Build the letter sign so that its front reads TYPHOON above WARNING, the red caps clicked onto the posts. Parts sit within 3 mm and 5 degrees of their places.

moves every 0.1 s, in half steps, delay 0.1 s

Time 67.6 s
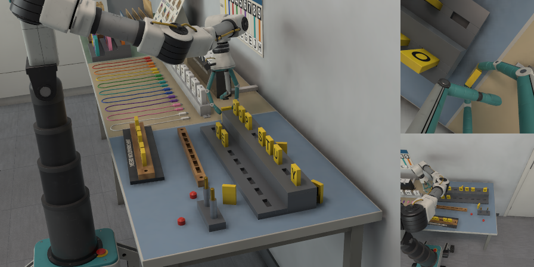C524 R515690711506598480471521593059t500554655i524516699m478514699e475608643

Ri504502500m495503500
Ri502500500m496502500
Rm498500500
Ri500499500
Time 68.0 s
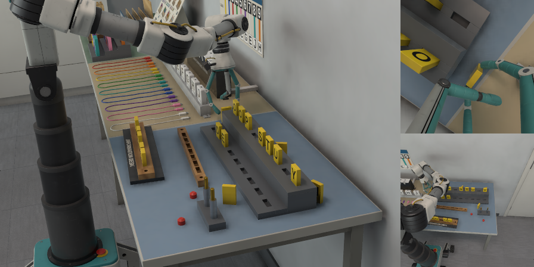C524 R515690711506598480471521593068t500554655i529518699m471517699e475608643

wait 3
R498478502
R496460502
R498448502
R498450500
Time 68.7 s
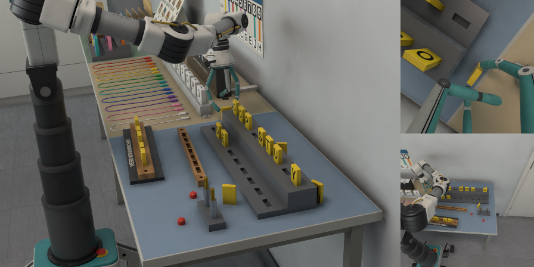C524 R515686711506598480471521593067t500554655i529517699m471517699e476607643

R498460500
R496472502
R496484502
R498490502
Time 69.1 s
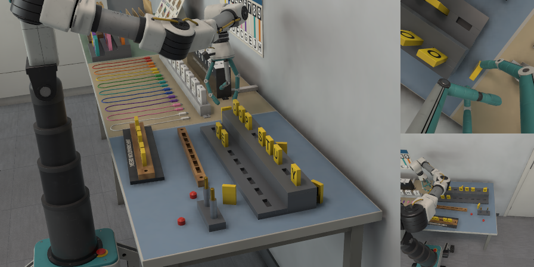C524 R515680711506598480471521593067t500554655i529517699m471517699e477604642

hold
hold
hold
R496492504500490500500t500474524i489493500m511494500
R495486505500476500500t500431542i494496500m506496500
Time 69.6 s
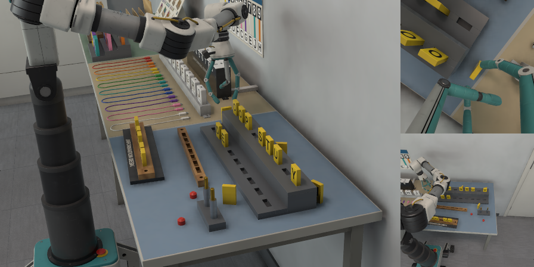C524 R515680711506598480471521593067t500554655i529517699m471517699e477603642

R493484505502454500500t500430536i500499500m501500500
R493486505504434500500t500452516i504502500
R493490505504418502500t500481504
R493494505504410504500m499500500
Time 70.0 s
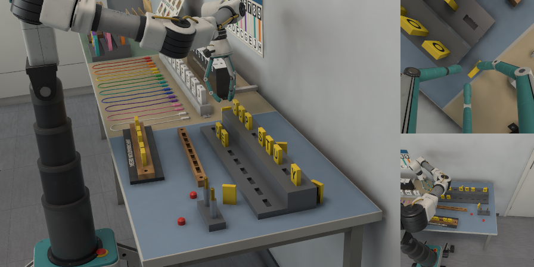C524 R515678712510598483452520585040t500477699i525514699m476515699e478602639

R493496505503408506500
R495496505503406506500
R495496505503406506500
R495496505504406504500
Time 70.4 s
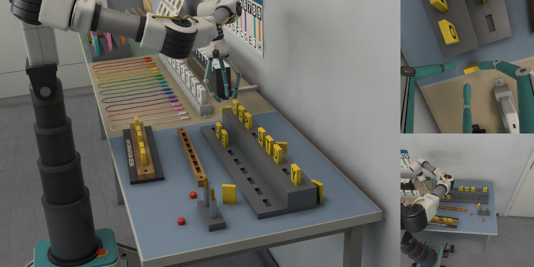C524 R515677713514599492415516550046t500471700i525514699m475515699e479601633

R495496507501406506500
R495496505501406506500
R495498507499406506500
R497498508499406506500
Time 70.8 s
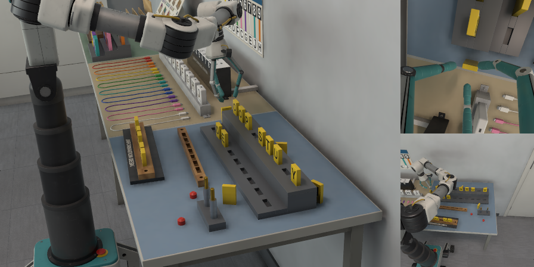C524 R514677714513599500401513500046t500471700i525514699m475515699e480599629

R497500508497406506500
R499500508497406506500
R497500508497406506500
R497500510496406504500
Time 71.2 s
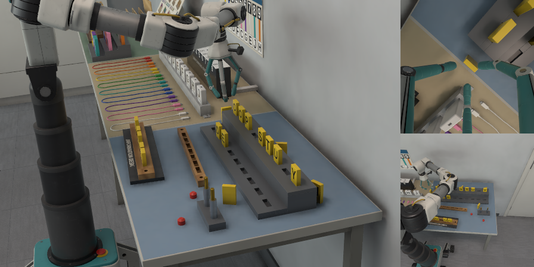C524 R514678716508600505415509449046t500471700i525514699m475515699e480598628

R497502510496406504500
R497502510496406504500
R497504508494406501500
R497504508494406501500
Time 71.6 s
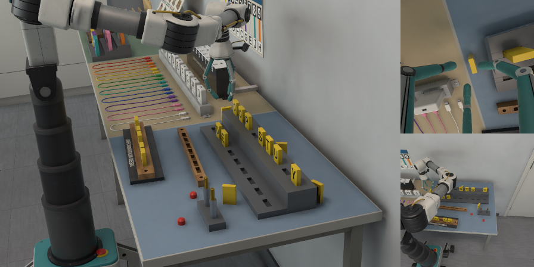C524 R514678717502600505453505412046t500471700i525514699m475515699e481597630

R497506508494406501500
R497506506494412499500
R497508506496426500500
R498508504496444500500
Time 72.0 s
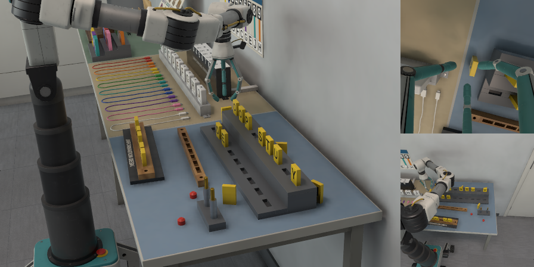C524 R513679718499600502504502400046t500471700i525514699m475515699e481595634

R498512504498466500500
R496514502
R496510502
hold
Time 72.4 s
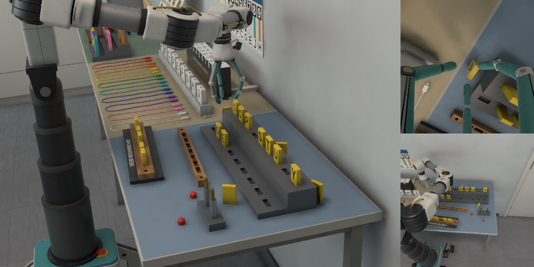C524 R513682718499600500529501404046t500471700i525514699m475515699e481596636

R498500502
hold
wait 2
R501504490500502500500t500505500i496498500m504498500
R503512478498504498500
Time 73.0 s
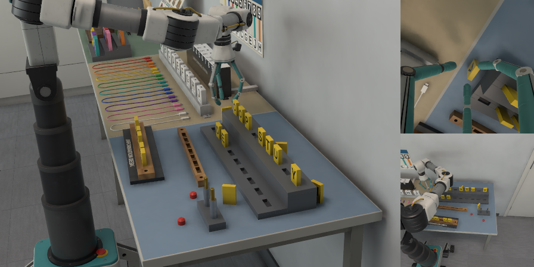C524 R513682718499600500529501404046t500471700i525514699m475515699e481596636

R505522472498506498500t500505500i496498500m504498500
R505530476t500504499i496498499m504498499
R502536484t500508498i490495498m509495498
R499540494500502500500t500499500i500500501m500500501
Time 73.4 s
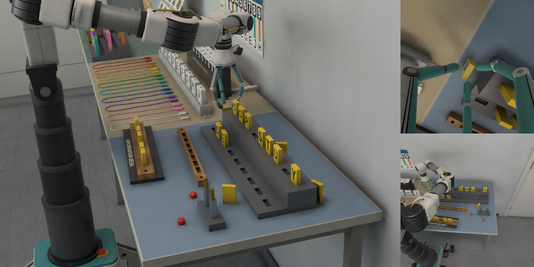C524 R514686714500600500526500403034t500477699i520512699m480512699e480597633

R498534498
R498524500t500496501i505502501m496502501
hold
hold
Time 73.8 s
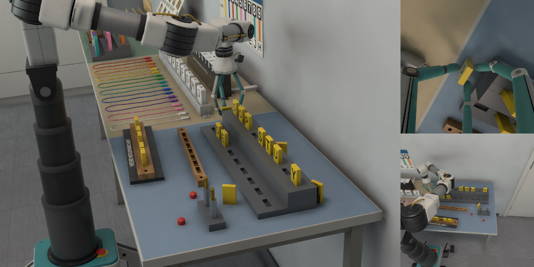C524 R514692713500600500525500403033t500477699i520511700m480512700e479600633

hold
hold
R498500502t500505500i495498500m504498500
R498502502
Rt500505500i495498500m504498500
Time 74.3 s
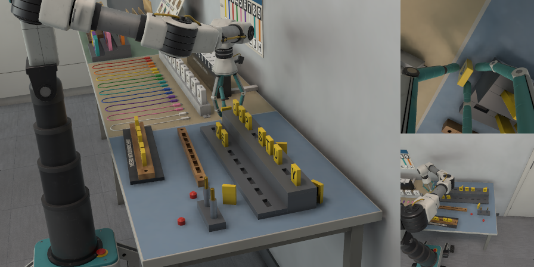C524 R514692713500600500525500403031t500478699i519511700m481511699e479600633

Rt500505500i496497500m504497500
Rt500505500i496497500m504497500
Rt500505500i496497500m504498500
Rt500499500i495497500m501500500
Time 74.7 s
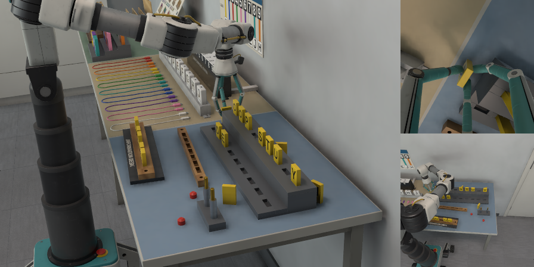C524 R515693713500600500525500403018t500485700i513508700m486508700e479601633

R496494500t500502499i498498499m502498499
R494474499t500507497i494495497m507495497
R486450496500498500500t500513496i490493495m512492495
R467436488500490500500t500514495i487491494m513491494
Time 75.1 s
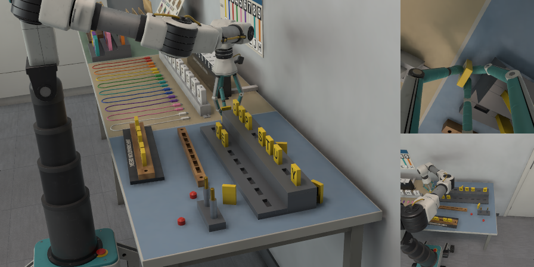C524 R514691713500600500525500403012t500486699i509507699m491507698e480599632

R445436475500480500500t500514495i490490495m509491496e508482447
R412446459500460500500t500513496i494490497m505491498
R388454446502440502500
R368458438502426502500i495489496m504490497
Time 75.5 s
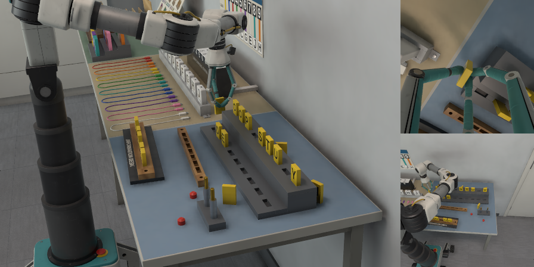C524 R507682710501600500535500406008t500487699i506506698m494506697e481597625

R361462435502418502500
R357462435500414504500
R357462435500414504500i496489497m503490497
R357462435500414504500
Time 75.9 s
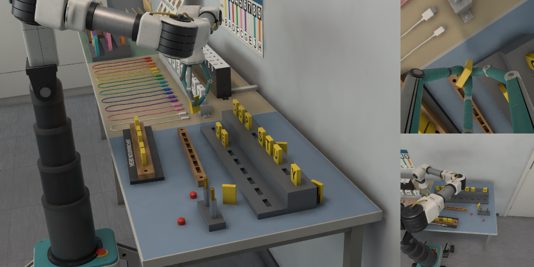C524 R485676700500600502572501430007t500486699i506506698m494506698e480594610

R357464435499414506500
R357464435499414506500
R360464437499416506500t500514495i497489497m502490498
R374474443498426504500
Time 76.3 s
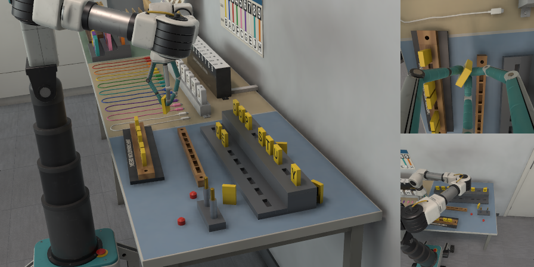C524 R462670689498600502596503472007t500486699i506505698m494505698e479591601

R395492453498438504500i498488497m501490498
R425526467498454504500
R454558480498468504500
R475572491500482502500
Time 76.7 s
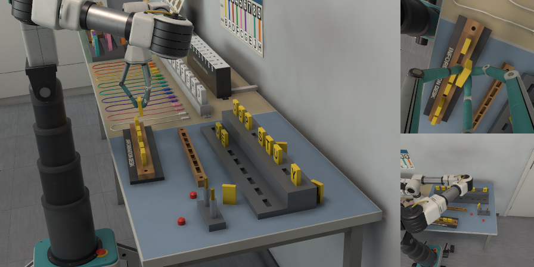C524 R444668680496600500599504510008t500485699i507505698m494505698e478591598

R488570499
R494554499
R496536502
R498518502
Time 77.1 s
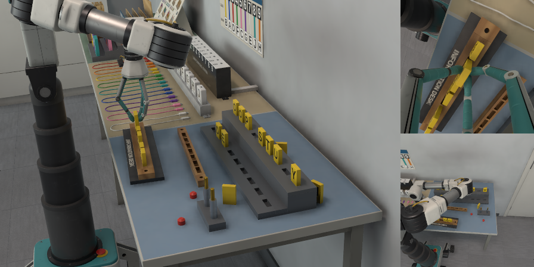C524 R441680679495600499598505517008t500485699i507505698m494505698e476597598

hold
hold
hold
hold
hold
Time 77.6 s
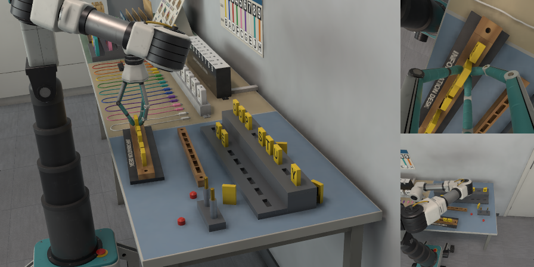C524 R441682679495600500598505517008t500485699i507505698m494505698e476598598

R500500502496500502500
R502504504494502503500
R501508506492504503500t500516495i498490498m500490498
R502510504
R500512502
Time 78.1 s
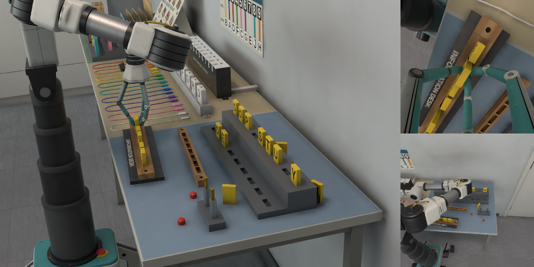C524 R441683679494600497598507516008t500485699i507505698m494505698e476599599

R498512502
R498512502
R498510502
R498510502
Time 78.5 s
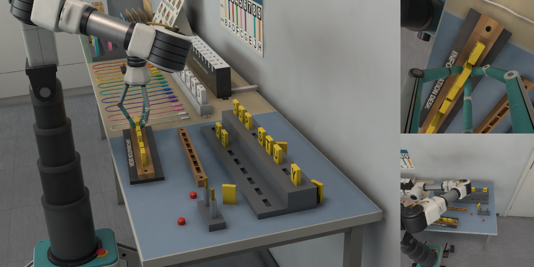C524 R441686679493600496599507515008t500485699i507505698m494505698e476600600

R498510502
R498512502
R498512502
hold
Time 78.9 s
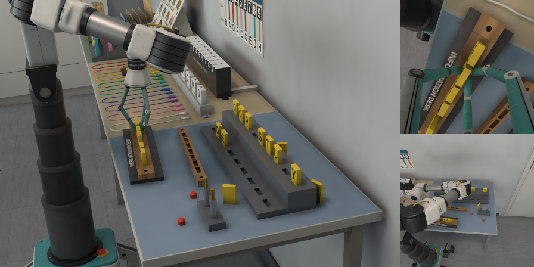C524 R441687679493600496599507515008t500485699i507505698m494505698e476601600

R498504502
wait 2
R498500500t500508497i499495499m500495499
R498498500t500501500i500500501m500500501
Rt500499500i501500500m499500500
R498498502t500499500i502501500m498501500
Rt500498500i503501500m497501500
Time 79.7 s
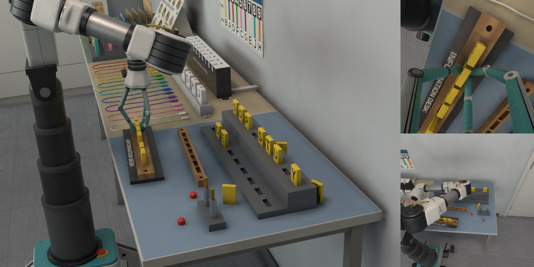C524 R441688679493600496599507515010t500483700i507506699m493506698e475601600

Rt500498500i503501500m497501500
Rt500492500i510505501m490504501
R498494502t500487500i515508501m485507501
R498474502t500491500i513507501m487507501
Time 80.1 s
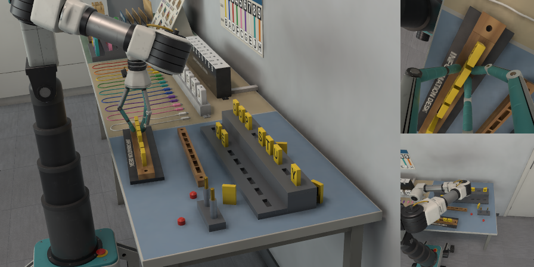C524 R441688679493600496599507515020t500479700i512508699m488508698e475601600

R498450502i508503500
R502430500i503501500m497502500
R510424499500502500500
R525426495500514500500
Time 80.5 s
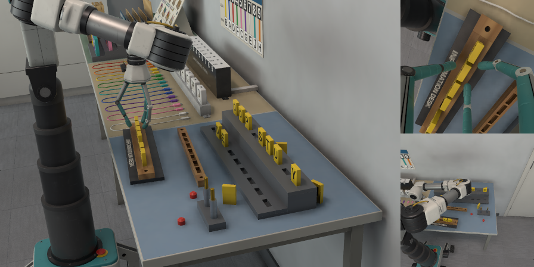C524 R441682679494600496599507515046t500470700i525515699m475515699e476598600

R543434491500530500500
R556448488502554500500
R562462489504574498500e483474440
R560474489504588496500
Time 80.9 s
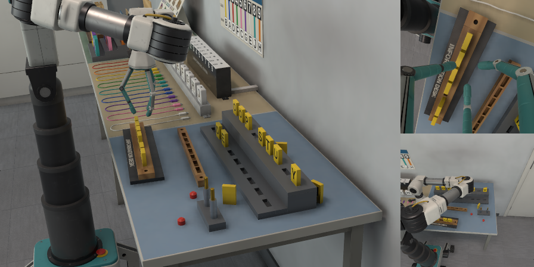C524 R447671678493600497600507501046t500470700i525515699m474515699e476592595

R556482488504592496500
R552488490504594496500
R550490490504596496500
R550492490503596494500
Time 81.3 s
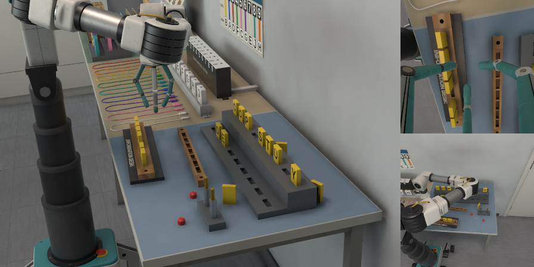C524 R457668676495600503588506452046t500470700i525515699m474515699e473590587

R549492492503596494500
R549494492501596494500
R549496494501596494500
R549498492501596494500e493500489
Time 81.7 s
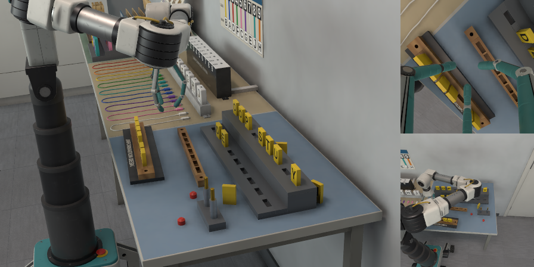C524 R466667675500600506550506414046t500470700i525515699m474515699e471591582

R549498494499596494500e498498496
R549496494499596494500
R551496496497596494500
R551496494497596494500
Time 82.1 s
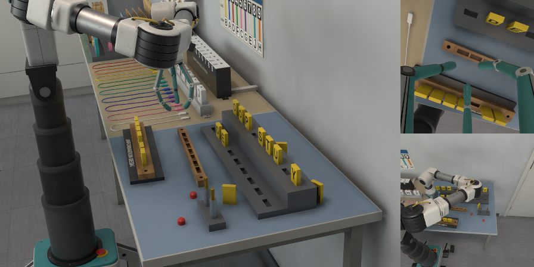C524 R475667673506600504498504400046t500470700i525515699m474515699e471591582

R551496494497596494500
R551496496495596493500
R551498496495596495500
R551498496495596495500
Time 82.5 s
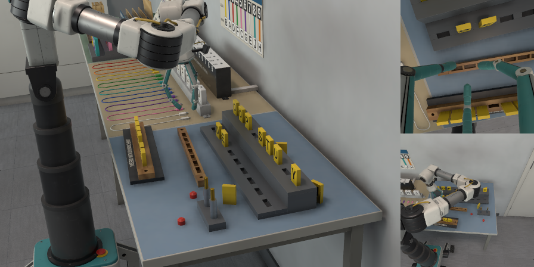C524 R484666671509600498446503416046t500470700i525515699m474515699e472592585

R553498496494596497500
R553498494494596497500
R553496494494596499500
R553496494494596499500
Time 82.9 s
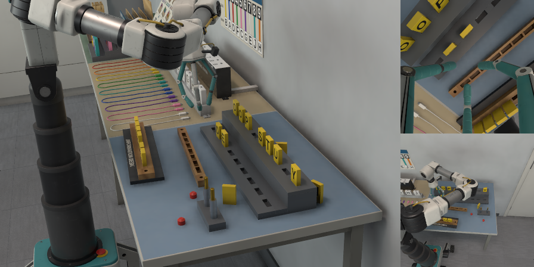C524 R493666670507599490410502457046t500470700i525515699m474515699e474594590

R553496494494596499500
R555496494494596499500
R555498492494596501500
R555496492494594501500
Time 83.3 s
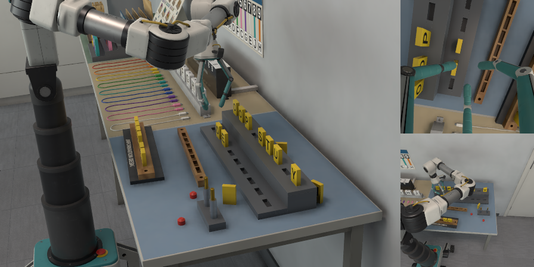C524 R502666668499599484401501510046t500470700i525515699m474515699e475595595

R556498490496594504500
R556496490496594504500
R556498488496596504500
R554498490498596504500
